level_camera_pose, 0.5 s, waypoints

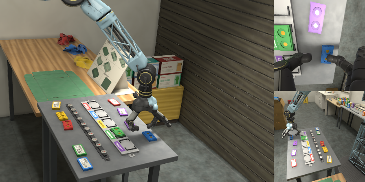R 105 803 1427, 4 100 3, 90 -5 43, 41, tips 0 -33 158, 30 119 162, 0 31 161, -30 124 157. Camera 846, 4 39 92, 100 -10 0
R526701607504600503590495543041t500500500i500500500m500500500r500500500

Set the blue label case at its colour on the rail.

R535704607505600502590495542041i500501498m500499500
